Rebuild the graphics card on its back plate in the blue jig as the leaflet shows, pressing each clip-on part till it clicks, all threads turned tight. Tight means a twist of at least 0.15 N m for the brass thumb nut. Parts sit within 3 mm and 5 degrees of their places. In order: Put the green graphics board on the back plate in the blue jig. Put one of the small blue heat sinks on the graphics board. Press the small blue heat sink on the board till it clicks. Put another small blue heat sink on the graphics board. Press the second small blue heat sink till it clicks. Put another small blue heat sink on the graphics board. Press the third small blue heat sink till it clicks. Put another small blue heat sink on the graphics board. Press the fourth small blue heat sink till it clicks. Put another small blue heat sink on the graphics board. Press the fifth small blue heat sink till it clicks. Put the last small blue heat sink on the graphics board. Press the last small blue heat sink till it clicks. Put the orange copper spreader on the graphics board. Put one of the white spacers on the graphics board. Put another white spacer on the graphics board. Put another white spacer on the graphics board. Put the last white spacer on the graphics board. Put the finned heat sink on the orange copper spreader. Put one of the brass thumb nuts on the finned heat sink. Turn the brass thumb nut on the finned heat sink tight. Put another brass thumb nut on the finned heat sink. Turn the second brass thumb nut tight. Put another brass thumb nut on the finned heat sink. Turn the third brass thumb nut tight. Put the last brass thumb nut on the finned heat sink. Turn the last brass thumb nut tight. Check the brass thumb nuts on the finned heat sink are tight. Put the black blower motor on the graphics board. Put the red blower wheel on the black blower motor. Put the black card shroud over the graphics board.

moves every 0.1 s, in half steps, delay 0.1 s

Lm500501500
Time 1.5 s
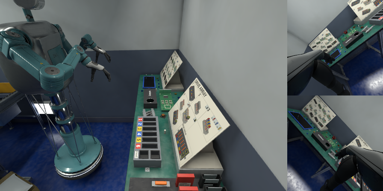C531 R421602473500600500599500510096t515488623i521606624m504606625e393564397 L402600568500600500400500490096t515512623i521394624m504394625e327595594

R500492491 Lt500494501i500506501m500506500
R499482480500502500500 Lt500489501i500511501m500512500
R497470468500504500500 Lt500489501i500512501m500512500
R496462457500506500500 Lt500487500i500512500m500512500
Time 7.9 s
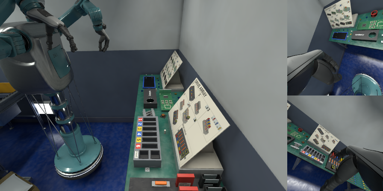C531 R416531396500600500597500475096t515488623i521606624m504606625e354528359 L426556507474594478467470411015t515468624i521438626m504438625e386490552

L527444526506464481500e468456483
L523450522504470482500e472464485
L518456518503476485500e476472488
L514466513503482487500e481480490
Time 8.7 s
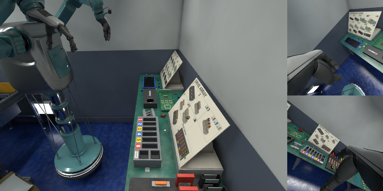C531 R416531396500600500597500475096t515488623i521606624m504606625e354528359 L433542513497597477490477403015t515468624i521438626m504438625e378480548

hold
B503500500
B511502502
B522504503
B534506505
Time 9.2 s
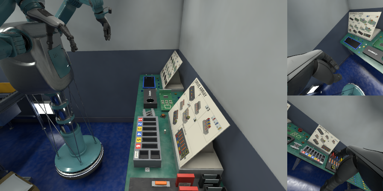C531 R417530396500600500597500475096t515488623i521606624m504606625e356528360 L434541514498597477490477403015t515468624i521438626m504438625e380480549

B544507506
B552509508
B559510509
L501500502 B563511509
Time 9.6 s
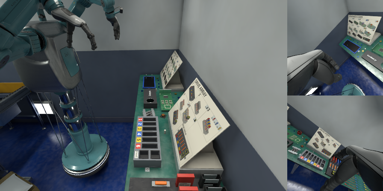C531 R437531403500600500597500477096t515488623i521606624m504606625e376528365 L452542521498597477491477403015t515468624i521438626m504438625e396480555

B564511509
B563511509
B560510509
B555509508
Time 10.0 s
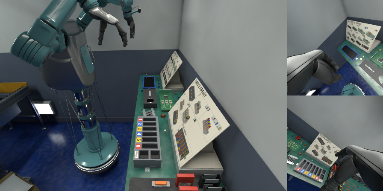C531 R467531414500600500598500480096t515488623i521606624m504606625e407528374 L479542533498597477494477403015t515468624i521438626m504438625e422480565

B548508507
B539507506
B529505504
L495498498502500499500 B518503502
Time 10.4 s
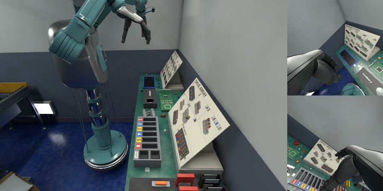C531 R490531423500600500598500482096t515488623i521606624m504606625e430528382 L499542542499597477496477403015t515468624i521438626m504438625e441480573

hold
hold
hold
hold
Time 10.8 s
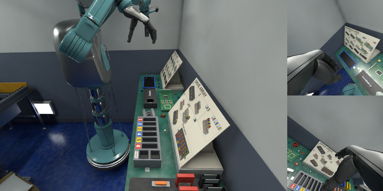C531 R494531425500600500598500482096t515488623i521606624m504606625e435528384 L503542544499597478497478403015t515468624i521438626m504438625e445480574

hold
hold
hold
hold
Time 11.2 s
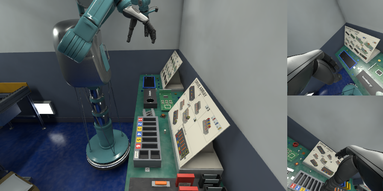C531 R494531425500600500598500482096t515488623i521606624m504606625e435528384 L503542544499597478497478403015t515468624i521438626m504438625e445480574

hold
hold
hold
R500504500 L500504500e505508504
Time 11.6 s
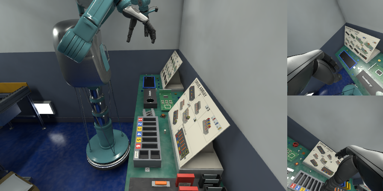C531 R494531425500600500598500482096t515488623i521606624m504606625e435528384 L503542544499597478497478403015t515468624i521438626m504438625e445480574

R500512500e503514501 L500512500e511522512
R500520500e503522501 L500522500e514534518
R503528501e504530500 L502528499e515542517
R502534499e504538500 L502534499e515548515
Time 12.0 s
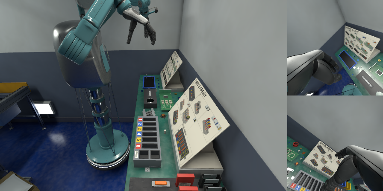C531 R494533425500600500598500482096t515488623i521606624m504606625e435530384 L503544544499597478497478403015t515468624i521438626m504438625e447484576

R500542500e503542501 L500542500e515554515
R500548500e499546498 L500550500e515558517
R500554500e491542496 L500554500e517560516
R500554500e491542496 L501554502e517560516
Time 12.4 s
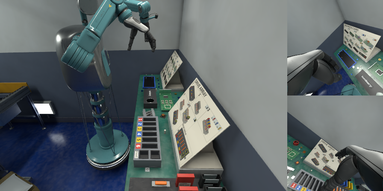C531 R494542425500600500598500482096t515488623i521606624m504606625e435539384 L503553544499597478497478403015t515468624i521438626m504438625e450495580

R500550500e496544497 L500552500e515558512
R500550500e499544498 L500550500e514554511
R500546500e499542498 L500546500e514552511
R500542500e502540499 L500542500e514550509
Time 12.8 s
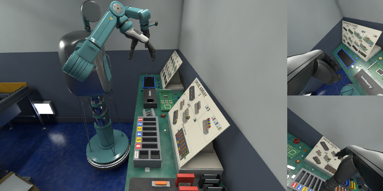C531 R494553425500600500598500482096t515488623i521606624m504606625e434548383 L503564544499597478497478403015t515468624i521438626m504438625e453507583

R502542499e500540500 L500542500e513550507
R502546499e500540500 L500546500e514552509
R500548500e497542499 L502548499e514554509
R500548500501500502500e497540499 L502548499e516554510
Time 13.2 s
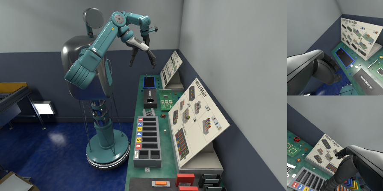C531 R494562425500600500598500482096t515488623i521606624m504606625e433556383 L503573544499597478497478403015t515468624i521438626m504438625e456518585

R500544500e495536498 L501544502499500503500e514550509
R500542500e496534500 L501542502e514548509
R500544500e490532498 L500544500e514550509
R502542499e491534500 L499544498e514550509
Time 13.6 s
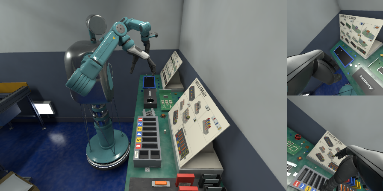C531 R494572425499600501598501482096t515488623i521606624m504606625e432564383 L503583544498597477497477403015t515468624i521438626m504438625e459529587

R500546500e491536500 L500546500e516552510
R500544500e491534500 L500544500e516550510
R500540500e487528500 L500542500e515546508
R500540500e488526502 L500540500e514544509
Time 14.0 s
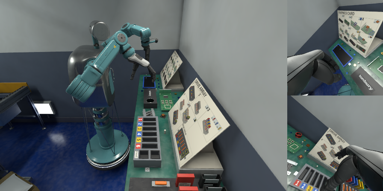C531 R495582425499600500598501482096t515488623i521606624m504606625e429573383 L503593544498597477497477403015t515468624i521438626m504438625e463541589

R500540500e489528501 L500538500e514544509
R500538500e490526503 L500538500e515544508
R500534500e490524503 L500534500e513540507
R500534500e491526505 L500534500e513540507
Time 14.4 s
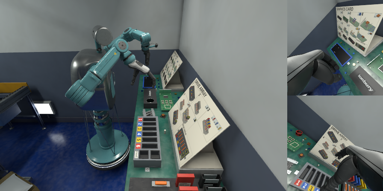C531 R495589425499600500598501482096t515488623i521606624m504606625e428577383 L503600544498597477497477403015t515468624i521438626m504438625e465548590

R500538500e491530505 L500538500e514544506
R500542500e488530504 L502542499e517548507
R500538500e487526505 L500538500e515544508
R500536500e488526506 L500536500e515542508
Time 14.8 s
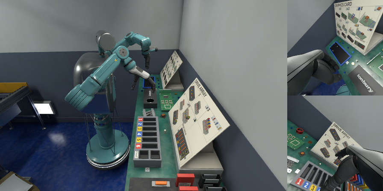C531 R495597425499600500598501482096t515488623i521606624m504606625e425583384 L503608544498597477497477403015t515468624i521438626m504438625e468557592

R500538500e489530506 L500538500e517546507
R500536500e490530507 L500538500e517544507
R499538498e488530508 L500538500e517544507
R497538499e487530509 L498538501e517546507
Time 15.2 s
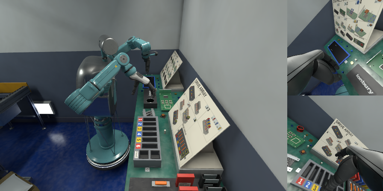C531 R495605425499600501598501482096t515488623i521606624m504606625e422591385 L503617544498597477497477403015t515468624i521438626m504438625e472569594

R498540501e485530510 L498538501e517546507
R500536500e488532511 L500534500e516542505
R500528500e492532511 L500528500502500499500e513538504
R499520498499500498500e491524509 L497520499e508526503
